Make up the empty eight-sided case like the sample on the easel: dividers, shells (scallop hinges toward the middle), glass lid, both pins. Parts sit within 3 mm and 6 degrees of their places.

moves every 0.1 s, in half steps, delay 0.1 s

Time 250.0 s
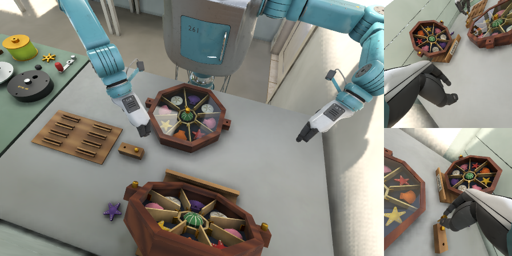C557 R478626330500600500558500418002t515535624i516559626m507544567e424555405 L598621328500600500577500564015t515474624i515432626m506457574e651571404

R621500539t501508498i501492497e568452473
R622500537t502510497i501491497m500500497e572464474
R621502536m500501498e560496470
R621502536t501511497i501490497m500501498e550528470
R621498536e557526471
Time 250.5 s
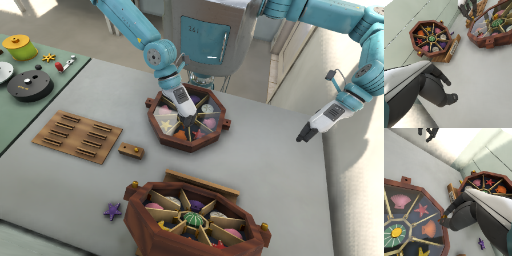C557 R510626340500600500558500418001t515535624i516558625m507545564e440550398 L598621328500600500576500564015t515474624i515432626m506457574e651572405

R621496536
R621500536t501509497i501491497m500500499
R619502535t501508497i501492497e575536477
R596508529t501507498i501493498e554560478 L500500500
R558522519t501504499i501495499m500500501e532562484
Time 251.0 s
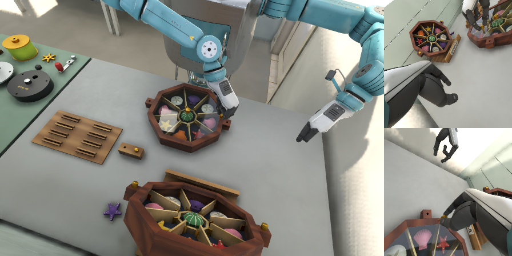C557 R540626349500600500558500418002t515535624i516558625m507545563e459558392 L598621328500600500576500564015t515474624i515432626m506457574e651572405

R528524509t501506499m500499502e516542492
R510514503t501505499m500499503
hold
Rm500500502
hold
hold
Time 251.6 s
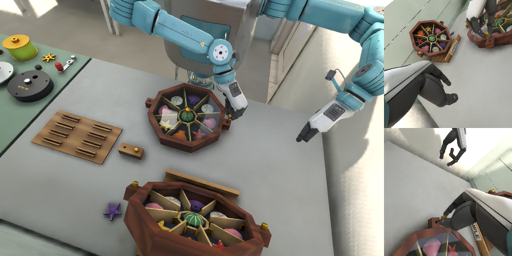C557 R544629350500600500558500418002t515535625i516559626m507544566e461563391 L598621328500600500576500564015t515474624i515432626m506457574e651571405

R500504500
R497508500e494518498
R497512500e495530496
R500514500e494528498
R500514500e498524499
R500516500e498524499
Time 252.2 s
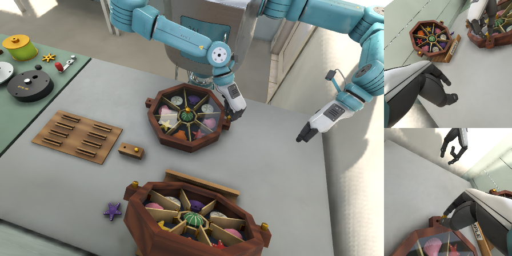C557 R544632350500600500558500418002t515535625i516559626m507544566e460569390 L598621328500600500577500564015t515474624i515432626m506457574e651572405

R500516500e497524500
R500518500e497526500
R500518500e497526500
R500518500e497526500
R498510499
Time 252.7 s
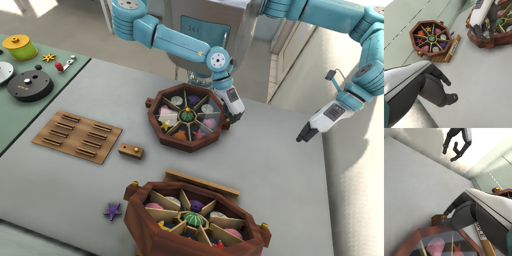C557 R543637351500600500558500418002t515535625i516559626m507544566e460576390 L598621328500600500577500564015t515474624i515432626m506457574e651572405

hold
R500500500
hold
hold
R500500500501500498500t500502499i500497499
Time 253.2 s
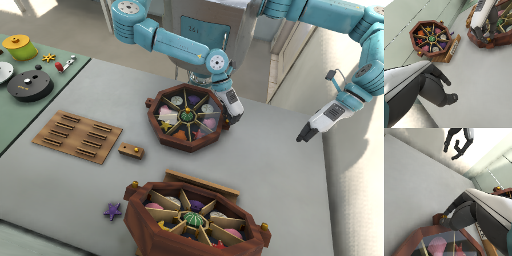C557 R543638350500600500558500418002t516535625i516559626m507544566e460576390 L598621328500600500577500564015t515474624i515432626m506457574e651572405

Rt500501500i500501500e496516502
Rt500499500
R500496500499500502500t500499500i500502500e499518502
R498474499t500498500i500502500e496516502
R490454497500506500500t500497500i499503500e490504500
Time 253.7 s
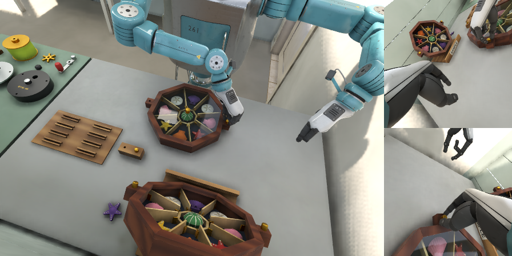C557 R543637351500600500558500418004t515533625i516561626m507544566e459580391 L598621328500600500577500564015t515474624i515432626m506457574e651571405

R456458485500524500500t500494500i499506500m500500502
R422476471500542500500m500499505
R399490461500554500500
R393498459500558500500i500501500m499500505
R393500459502558501500m499500502e460494510
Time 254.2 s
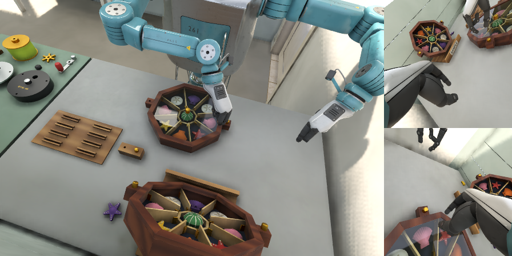C557 R526629344501600500529500404013t515528625i515567626m507543571e448579392 L598621328500600500577500564015t515474624i515432626m506457574e651572405

R394502461502558501500m500500502e466492509
R393500459499558502500e471494508
R393502459499558502500e474498508
R393500459500558500500m500500501e480498507
R393500459502558501500e486500505
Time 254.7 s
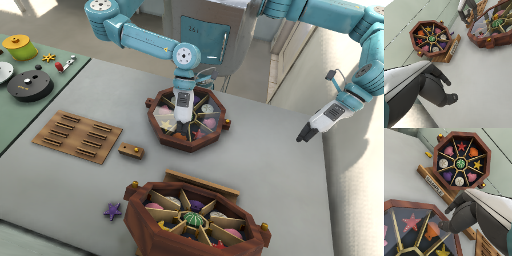C557 R498630333501600500476500403013t515527625i515567626m507543573e439578395 L598621328500600500577500564015t515474624i515432626m506457574e651571405

R394500461500558503500e489500504
R394502461499558502500e497500500
R402506461499556502500e504502498
R414512468500552500500e511506496
R441526478500542500500
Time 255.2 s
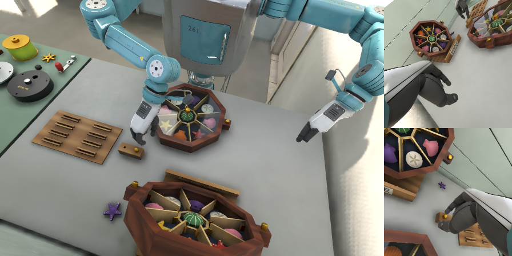C557 R471630323500600500430500428013t515527625i515567626m507543574e439578395 L598621328500600500577500564015t515474624i515432626m506457574e651572405

R468530489499528502500
R488522496500514503500
hold
hold
hold
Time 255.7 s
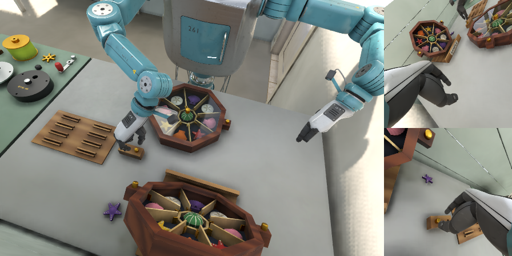C557 R464635320500600500418500442013t515527625i515567626m507543574e442581394 L598621328500600500577500564015t515474624i515432626m506457574e651572405

hold
hold
R503500500
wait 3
R498518499
R497536498
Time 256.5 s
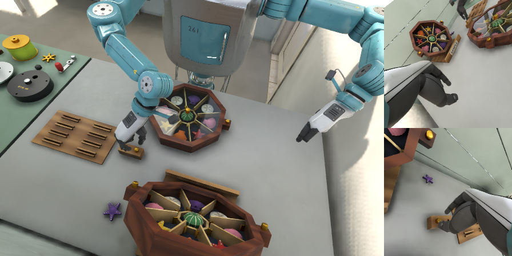C557 R464636320500600500419500442013t515527625i515567626m507543574e442581394 L598621328500600500577500564015t515474624i515432626m506457574e651572405

R498540499
R500530500
R500516500
R500506500
hold
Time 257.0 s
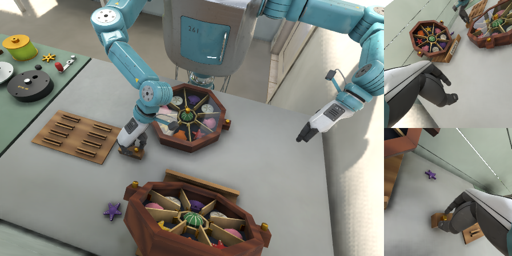C557 R464643320500600500419500442013t515527625i515567626m507543574e443585394 L598621328500600500577500564015t515474624i515432626m506457574e651572405

hold
R500500500498500499500t500506500i500493500
hold
R498502499498500499500i501493500
R500502500t500505500i501492500
Rt500505500i501492500
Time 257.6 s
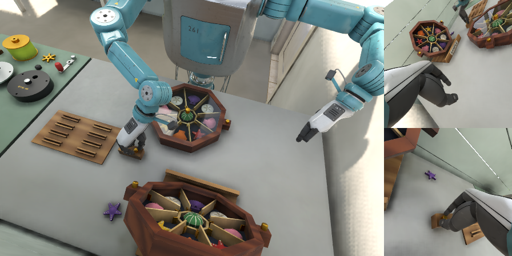C557 R464642320500600499419500442004t515533625i516560627m507543574e442585395 L598621328500600500577500564015t515474624i515432626m506457574e651572405

Rt500500499i501490499
Rt500504498i501492497
R502502501502500501500t501509497i502490496m500500498
Rt502515496i502489496m500500497
Ri502489496m500500497
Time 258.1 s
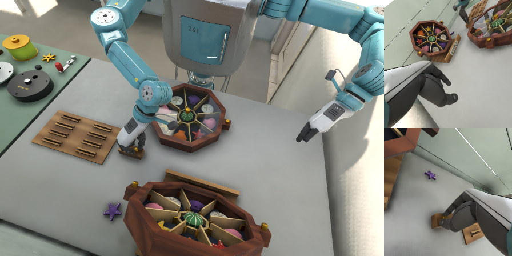C557 R464642320500600500418500442001t515534624i516556626m507543572e443585395 L598621328500600500577500564015t515474624i515432626m506457574e651572405

R500502500t501513496m500500497
R500498500t501511497i502488496m500500497
R500482500
R498460499m500500497
R500440500e494464498
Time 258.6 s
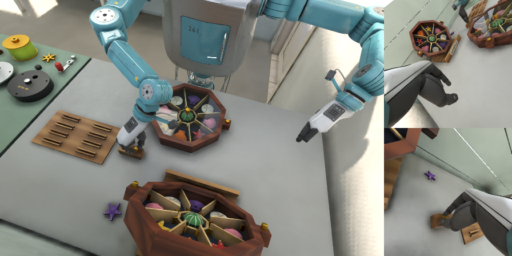C557 R464639320500600500419500442001t515534624i516557626m507543568e442583395 L598621328500600500577500564015t515474624i515432626m506457574e651572405

R500434507m500500497
R504440541
R508456579m500500497
R511476606e437490527
R513490620e440484530
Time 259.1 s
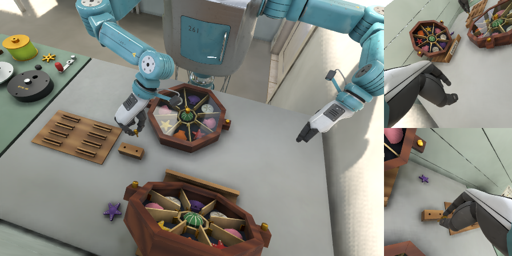C557 R466625334500600499419499442001t515534625i516557626m507543564e432577398 L598621328500600500577500564015t515474624i515432626m506457574e651572405

R513500625m500501499e448462529
R513500625e461440526
R512502624e474432521
R511504616e488436516
R507518583e500456507
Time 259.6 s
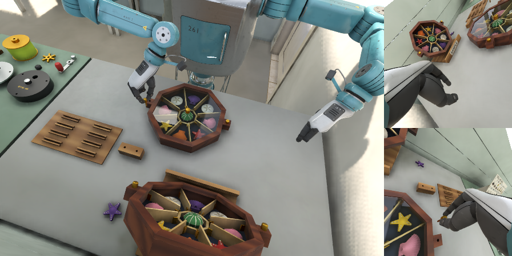C557 R469626366500600498419499442002t515534625i516557626m507544563e422563405 L598621328500600500577500564015t515474624i515432626m506457574e651572405

R505528546e508476499
R503522520e504490498
R501508506
hold
Rt502512497m500501499
hold
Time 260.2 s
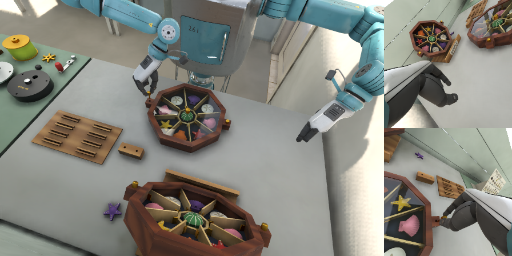C557 R469629372500600500418500442002t515534625i516557626m507544563e423560404 L598621328500600500577500564015t515474624i515432626m506457574e651571405

R500502497
R499506494
R499510494
R500514497
R500514500
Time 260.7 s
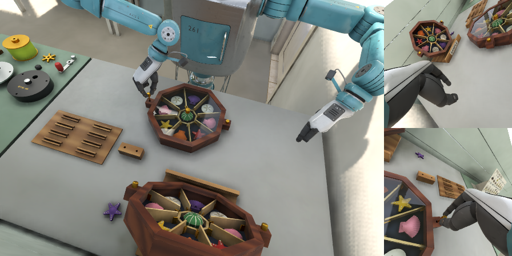C557 R469631371500600500419500442002t516534625i516557626m507545562e423561404 L598621328500600500577500564015t515474624i515432626m506457574e651571405

R500514500
R500516500
R500518500
R500518500
R500518500
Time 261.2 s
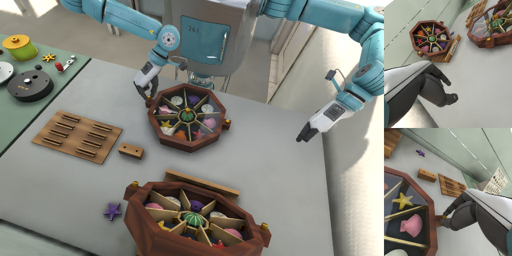C557 R469635371500600500418500442002t516534625i516557626m507545562e424564403 L598621328500600500577500564015t515474624i515432626m506457574e651571405

R500514500
hold
R500502500
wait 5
R500502500
hold
hold
R499502502498500499500t501506498i500494498
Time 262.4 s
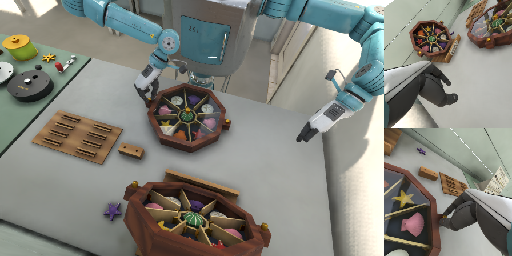C557 R469637371500600500418500442002t516534625i516557626m507545562e424565403 L598621328500600500577500564015t515474624i515432626m506457574e651571405

Rt500501500i500499500
Rt500499500i500501500
R500502500t500499500i500502500
R498502499502500501500t500498500i500503500
R498498499t500498500i500504500
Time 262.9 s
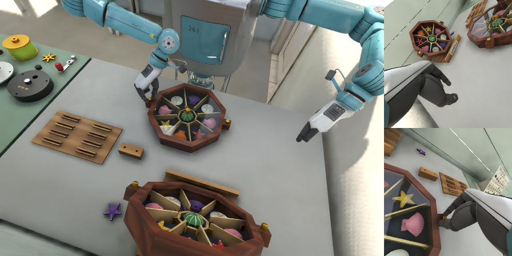C557 R469637372500600499419500442005t515531625i516558626m507545562e424565403 L598621328500600500577500564015t515474624i515432626m506457574e651571405

R497474500502498501500t500492499i499511499m500499504
R492450501500492500500t500493499i499509499m500500505e485464516
R472450504500472500500t500498499i499505499m500499507e456456542
R451466506500452500500t500501500m500500503
R438480509500440500500i500499500m500500502
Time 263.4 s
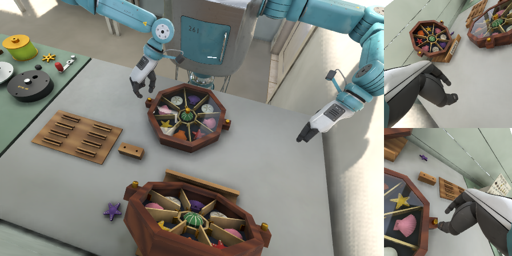C557 R463629372500600500431500428015t515526624i515567625m507544569e415558412 L598621328500600500577500564015t515474624i515432626m506457574e651571405

R436486509500438500500m500499504
R436486509500438500500
R436488509500438500500i500499500m500499504e432508627
R436488509500438500500e446514625
R437488510502438501500
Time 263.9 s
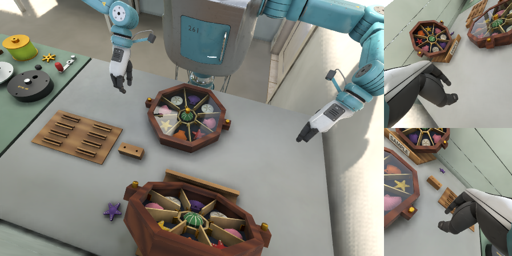C557 R446625375500600500481500402013t515527624i515567625m507543573e395560443 L598621328500600500577500564015t515474624i515432626m506457574e651571405

R437488510502438501500
R437486507500436500500m499501501
R438488509500438500500
R442490507500444500500
R456490505499456502500
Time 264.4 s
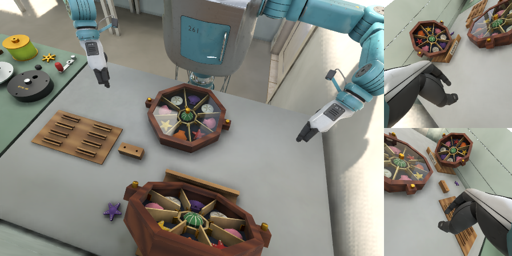C557 R430622377500600500534500406013t515527624i515566625m506544574e390566464 L598621328500600500577500564015t515474624i515432626m506457574e651572405

R470494503499468502500
R482496504500480500500
R489498502500488500500
hold
hold
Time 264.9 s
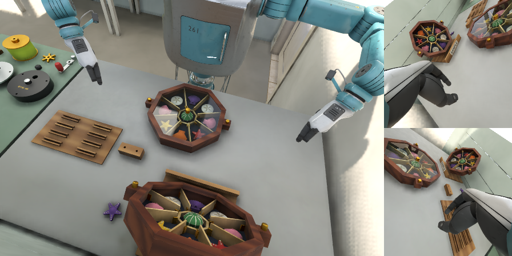C557 R425621377500600500550499413013t515527624i515566625m506544574e390567465 L598621328500600500576500564015t515474624i515432626m506457574e651572405

hold
hold
hold
R500500500500498500500
hold
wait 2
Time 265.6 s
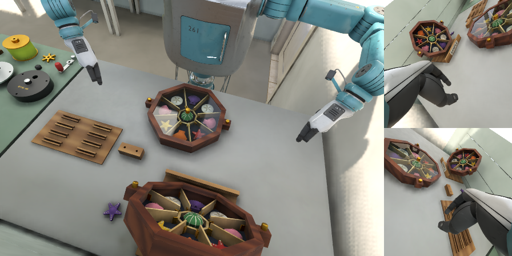C557 R425621377500600500551500414013t515527624i515566625m506544574e390567465 L598621328500600500577500564015t515474624i515432626m506457574e651572405

hold
hold
hold
hold
hold
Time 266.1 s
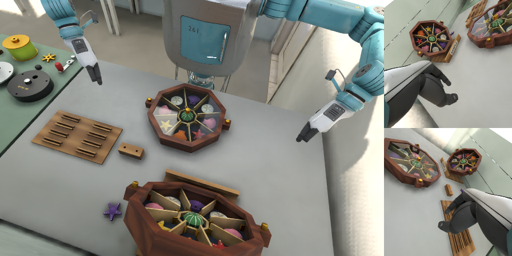C557 R425621377500600500551500414013t515527624i515566625m506544574e390567465 L598621328500600500577500564015t515474624i515432626m506457574e651572405

hold
hold
hold
hold
hold
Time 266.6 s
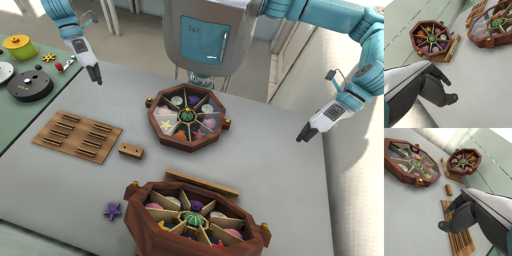C557 R425621377500600500551500414013t515527624i515566625m506544574e390567465 L598621328500600500577500564015t515474624i515432626m506457574e651572405

done
